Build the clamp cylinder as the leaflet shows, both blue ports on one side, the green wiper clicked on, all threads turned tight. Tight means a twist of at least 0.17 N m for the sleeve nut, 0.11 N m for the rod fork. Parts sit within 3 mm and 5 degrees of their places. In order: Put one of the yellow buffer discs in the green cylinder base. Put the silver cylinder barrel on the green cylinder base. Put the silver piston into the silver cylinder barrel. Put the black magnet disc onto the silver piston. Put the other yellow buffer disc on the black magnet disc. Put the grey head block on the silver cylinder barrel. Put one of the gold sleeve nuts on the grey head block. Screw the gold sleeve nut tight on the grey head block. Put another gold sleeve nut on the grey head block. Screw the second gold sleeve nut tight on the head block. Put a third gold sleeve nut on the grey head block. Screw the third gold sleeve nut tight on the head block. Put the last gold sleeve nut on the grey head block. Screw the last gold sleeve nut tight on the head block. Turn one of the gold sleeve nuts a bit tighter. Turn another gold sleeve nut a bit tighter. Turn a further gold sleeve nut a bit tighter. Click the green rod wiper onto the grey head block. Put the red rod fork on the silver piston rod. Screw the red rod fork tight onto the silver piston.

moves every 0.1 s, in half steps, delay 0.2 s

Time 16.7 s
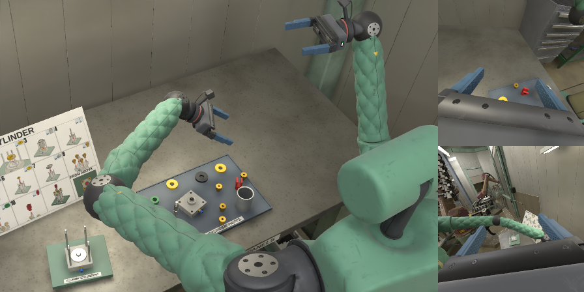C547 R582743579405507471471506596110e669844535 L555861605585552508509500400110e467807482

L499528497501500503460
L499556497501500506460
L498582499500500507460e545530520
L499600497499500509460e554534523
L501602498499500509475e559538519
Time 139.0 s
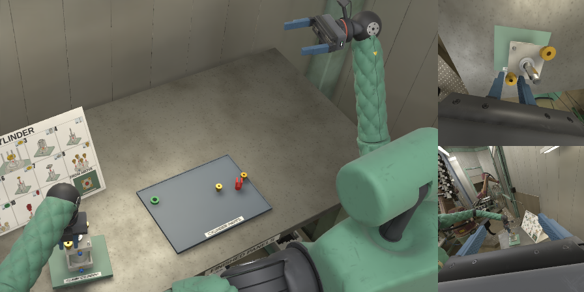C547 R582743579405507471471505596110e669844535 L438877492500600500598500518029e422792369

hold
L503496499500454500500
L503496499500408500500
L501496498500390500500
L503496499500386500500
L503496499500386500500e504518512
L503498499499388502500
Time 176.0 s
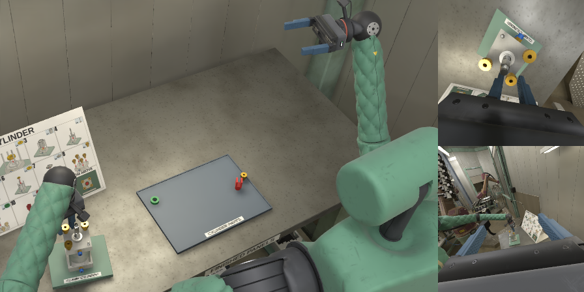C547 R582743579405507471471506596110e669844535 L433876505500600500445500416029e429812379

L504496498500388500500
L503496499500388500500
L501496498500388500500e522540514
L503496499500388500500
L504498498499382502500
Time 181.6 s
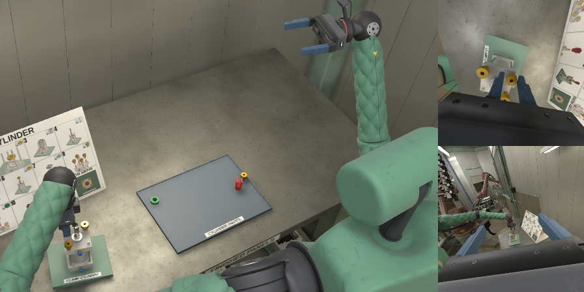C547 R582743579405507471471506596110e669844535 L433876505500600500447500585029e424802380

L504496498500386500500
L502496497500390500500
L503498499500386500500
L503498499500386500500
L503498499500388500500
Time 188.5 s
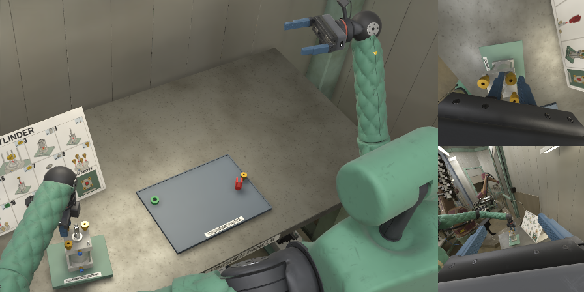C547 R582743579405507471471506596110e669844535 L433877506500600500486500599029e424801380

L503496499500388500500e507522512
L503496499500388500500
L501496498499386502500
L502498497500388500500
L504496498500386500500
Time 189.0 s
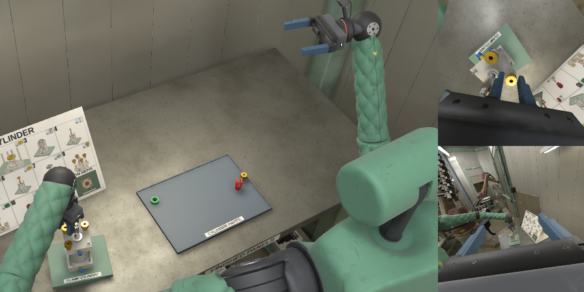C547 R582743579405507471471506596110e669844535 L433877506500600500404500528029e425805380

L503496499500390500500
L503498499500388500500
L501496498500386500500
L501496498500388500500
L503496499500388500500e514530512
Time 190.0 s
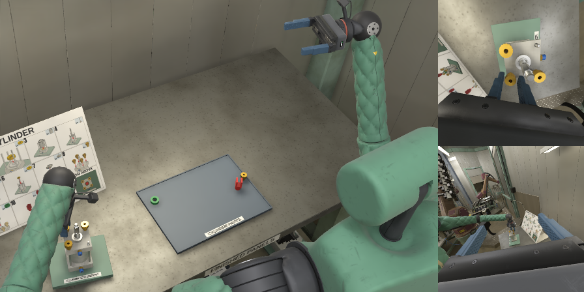C547 R582743579405507471471505596110e669844535 L433877506500600500516500401029e432818378

L503496499500384500500
L504498498499386502471e528546516
L504498498499420502500
hold
L504496498500494500500
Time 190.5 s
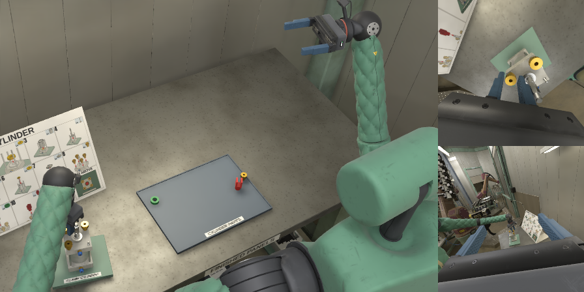C547 R582743579405507471471506596110e669844535 L433877505500600500593500462022e437828379

hold
hold
L504496498500550500500
L504496498500600500500
L504496498500618500500
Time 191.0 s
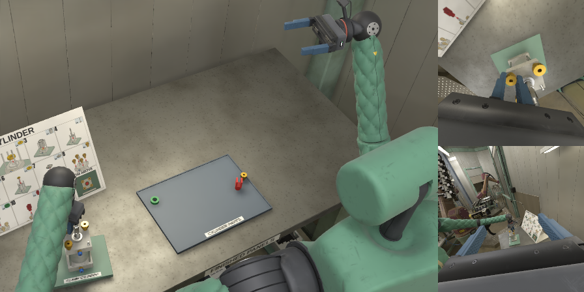C547 R582743579405507471471506596110e669844535 L433877505500600500594500466021e437827379

L504496498500616500500
L504496498500616500500
L504496498500614500500
L504496498500616500500
L504496498500616500500e483470515
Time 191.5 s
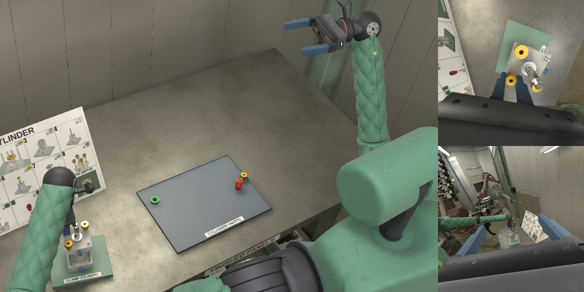C547 R582743579405507471471506596110e669844535 L433877506500600500507500400021e431817379

L504496498500616500500
L504496498500616500500
L504496498500616500500
L504496498500614500500
L504496498500616500500
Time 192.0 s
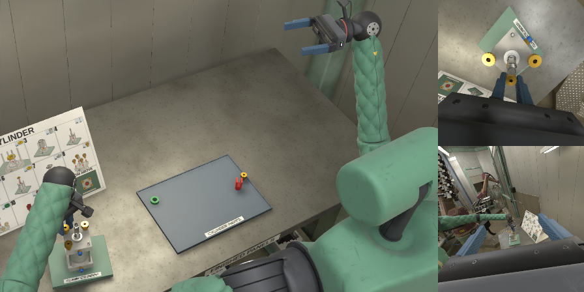C547 R582743579405507471471506596110e669844535 L433877506500600500416500446021e427809379

L504496498500612500500
L504496498500614500500
L504496498500616500500
L502496497500616500500
L502496497500612500500
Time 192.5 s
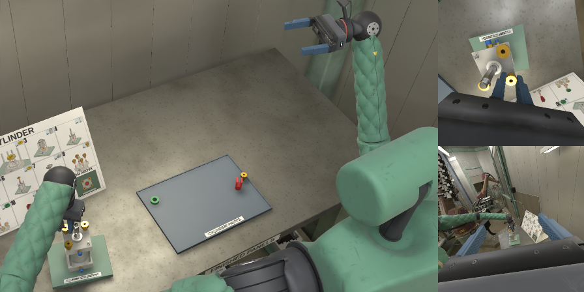C547 R582743579405507471471506596110e669844535 L433877506500600500407500537021e425804380

L502496497500612500500
L502496497500612500500
L504496498500614500500
L504496498500614500500
L502496497500614500500
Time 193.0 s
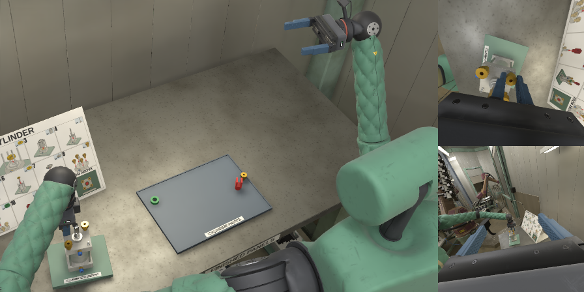C547 R582743579405507471471506596110e669844535 L433877506500600500486500599021e423800381

L502496497500614500500
L502496497500612500500
L504496498500610500500
L504496498500612500510
L504496498500576500507
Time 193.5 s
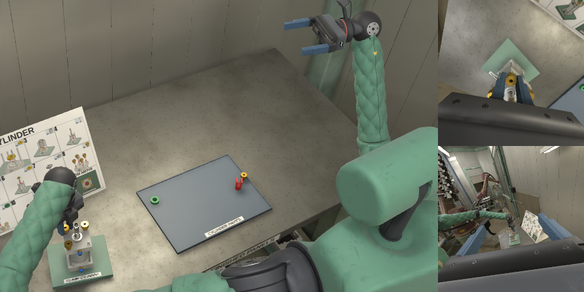C547 R582743579405507471471506596110e669844535 L433877505500600500585500553021e422796381

L503496499500532500500
hold
L501496498
hold
hold
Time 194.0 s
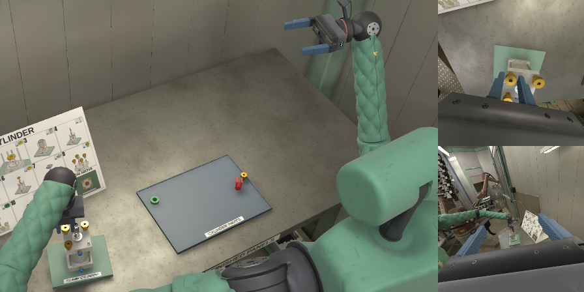C547 R582743579405507471471506596110e669844535 L433877505500600500598500520028e422796381

hold
hold
L503496499
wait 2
L503484499
L504468501500498500500e497494515
L518454509500492500500
L539450521500484500500
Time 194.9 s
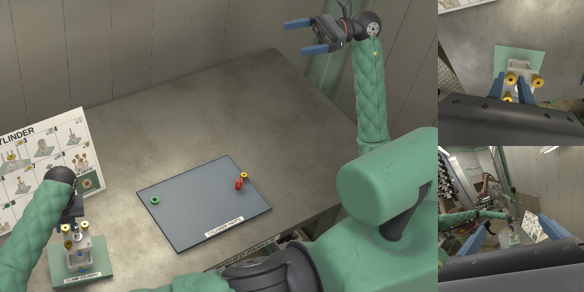C547 R582743579405507471471506596110e669844535 L434873506500600500598500522028e422794381

L569472540500474500500
L593498556500462500500
L604514563500458500500
L606512564500458500500
L605512562500458500500
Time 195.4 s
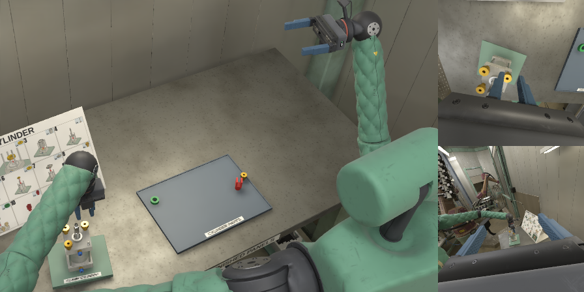C547 R582743579405507471471506596110e669844535 L455870519500600500587500550028e424803394

L605512562500456500508
L605512562500456500500
L603512562500458500500
L605514562500458500500
L604514563502458501500
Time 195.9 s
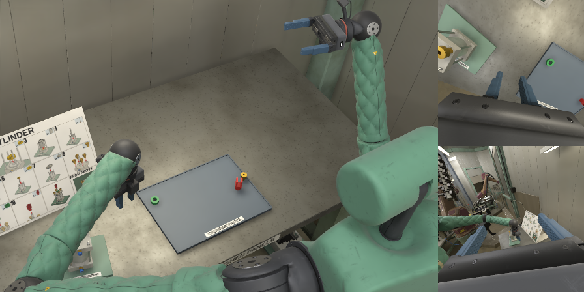C547 R582743579405507471471505596110e669844535 L480874535500600500563500578036e435819416

L606512565502458501500
L607512563500458500500
L605512562500456500500
L605512562500456500500
L603512562502458501500
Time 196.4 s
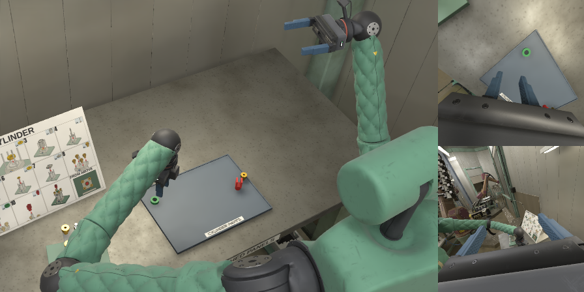C547 R582743579405507471471506596110e669844535 L507878552500600500528500596036e452833439

L603514562502458501500
L601512561500458500500
L603512562500458500500
L603512562502458501500
L603512562502458501500
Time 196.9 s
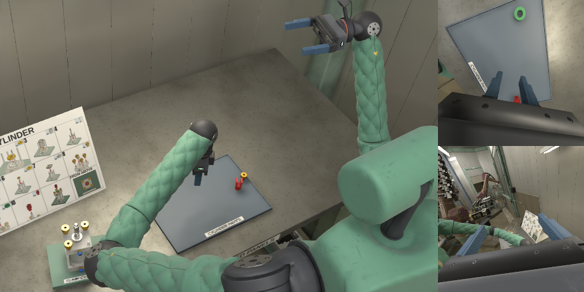C547 R582743579405507471471506596110e669844535 L535883570500600499488501599036e475842459

L601512561502458501500
L601512561502458501500
L598512559501458498500
L591516555501462498500
L571530542502470501500
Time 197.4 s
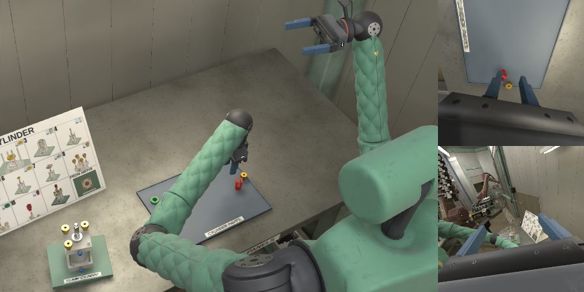C547 R583743579405507471471506596110e669844535 L562887587500600499451501587036e503846476

L541542525502482501500
L516542508503492499500
L503530499
L497514498
hold
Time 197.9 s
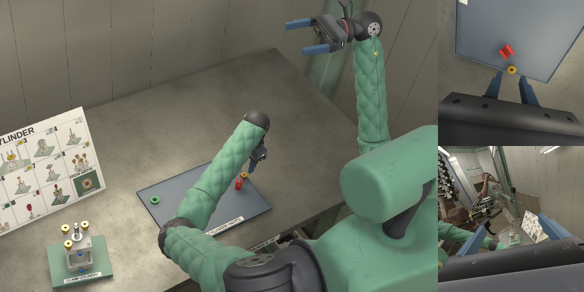C547 R582743579405507471471506596110e668844535 L573897594500600500438500578036e516848481

L499498497500500500500
L499496497
L499498497
L499506497
L498518496
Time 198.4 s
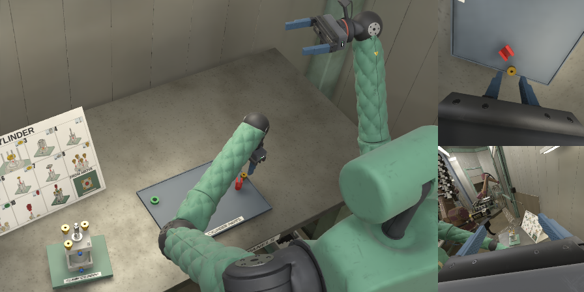C547 R583743579405507471471506596110e668844535 L574898594500600500438500578036e516848481

L497528498
L497536498
L499534497
L501524496
L499510497
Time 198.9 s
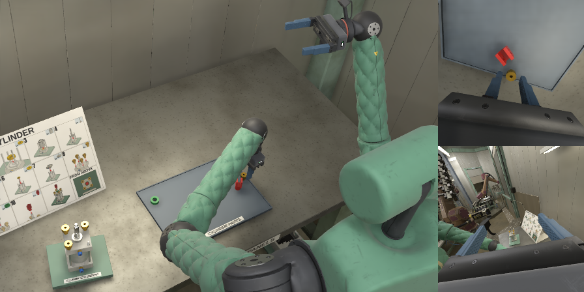C547 R582743579405507471471506596110e668844535 L573906594500600500438500578036e517850480

hold
hold
L499496497500500500464
hold
hold
hold
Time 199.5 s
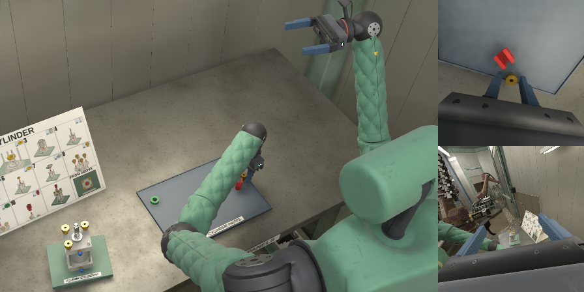C547 R582743579405507471471506596110e668844535 L573908594500600500438500578026e518850479

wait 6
L495496497
hold
hold
hold
L499484497
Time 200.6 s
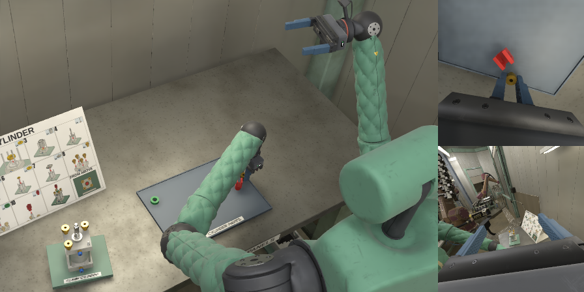C547 R582743579405507471471506596110e668844535 L573908594500600500438500578021e517850479

L499468497
L497446498
L491428492500494500500
L470428473500474500500
L446440455500452500500
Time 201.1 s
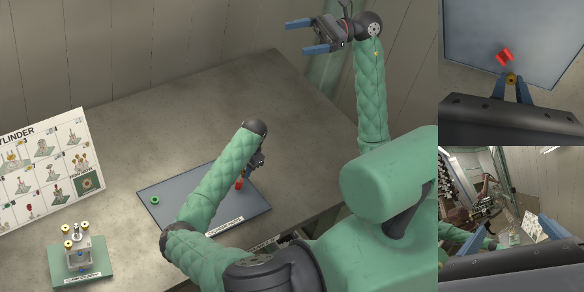C547 R583743579405507471471506596110e668844535 L572899593500600500437500578021e515849480

L423458438500434500500
L413472429500424500500
L406480424498418499500
L408480425497420501500
L408480425499420502500
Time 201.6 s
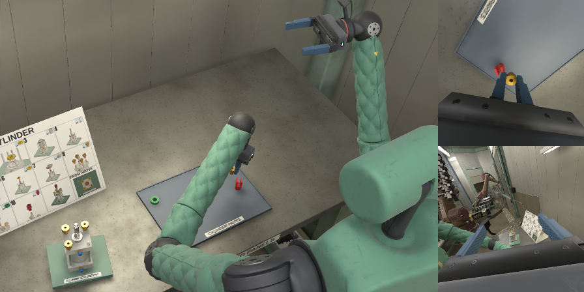C547 R582743579405507471471505596110e668844535 L552887578501600501404500528021e505859463

L408482425499420502500e478532431
L406482424500418500500e443508437
L406480424500418500500e404480442
L405478426498420499500e384462443
L408480425498420499500e381452444
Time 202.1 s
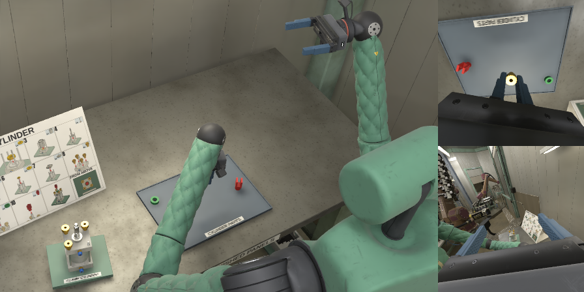C547 R583743579405507471471505596110e669844535 L528882558500600501411500454021e491864442

L408480425498420499500e382442439
L408478425498420499500e381432437
L406476424500418500500e383422433
L409478426500420500500e411438428
L408478425499420497500e428446424
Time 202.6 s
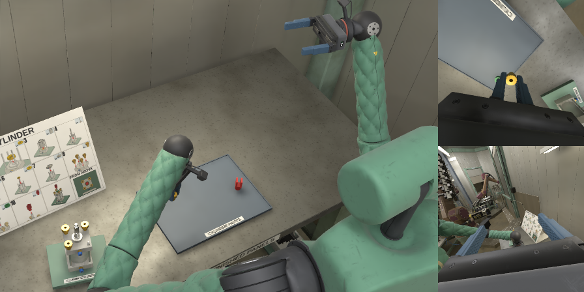C547 R582743579405507471471506596110e669844535 L506877540500600500459500409021e459848423

L408480425499418497500e448464418
L408478425500418500500e467480419
L412480426500420500500
L411480428499420502500
L411478428499420502500
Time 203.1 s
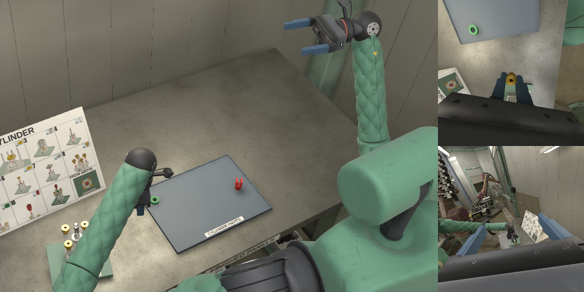C547 R582743579405507471471505596110e669844535 L478871518501600501540500408021e445839398

L413478429499422502500
L417480429500424500500e492484432
L428482439500434500500
L441486452499448502500
L468500472497470501500
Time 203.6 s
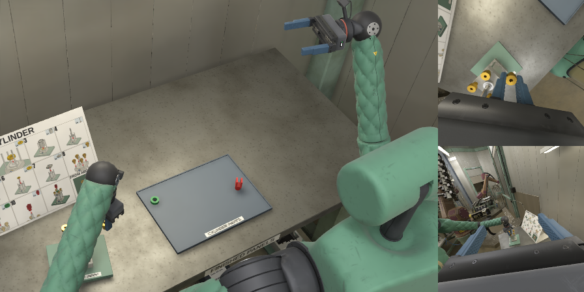C547 R582743579405507471471505596110e669844535 L457867502500600501587500451021e442834376

L487508487499486502500
L496508495500494500500
hold
hold
L504496498
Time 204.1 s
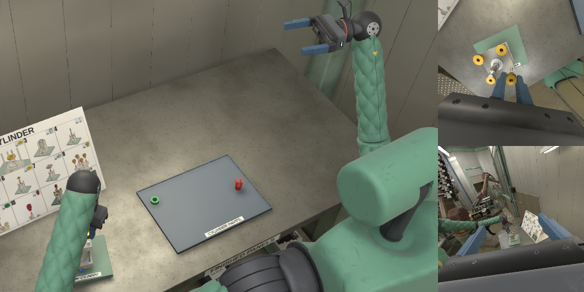C547 R582743579405507471471506596110e669844535 L450868496501600500595500470021e443834372

hold
hold
L504496501
L507496500
hold
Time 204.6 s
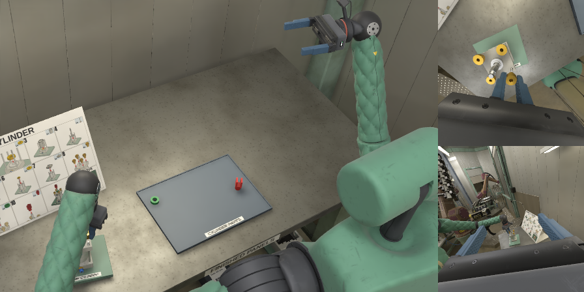C547 R582743579405507471471505596110e669844535 L450868496501600500595499470021e443834372

hold
hold
L501502498500504500500
L501510498500510500500
L502514497501514503500
L501514496501512503500
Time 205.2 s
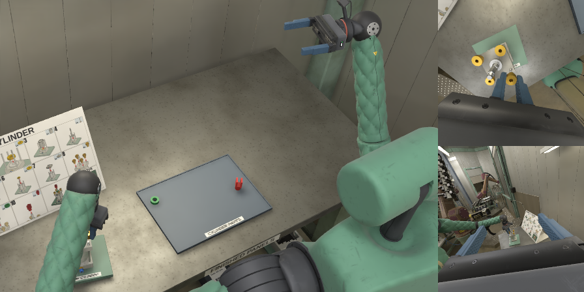C547 R582743579405507471471505596110e669844535 L451870497501600500594499465021e443834372

L502512497500508500500
L501510498500504500500
L501506498500502500500
hold
L504498498
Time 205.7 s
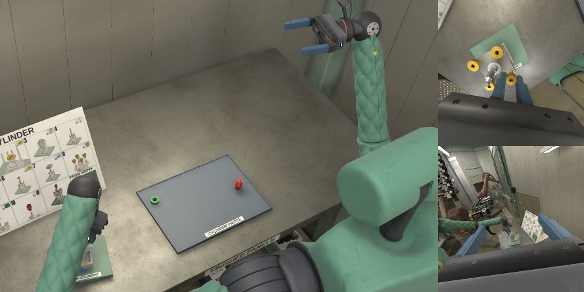C547 R582743579405507471471506596110e669844535 L451873496500600500592500460021e443834371

L504498498
L504498498
L503498499
L503500499
hold
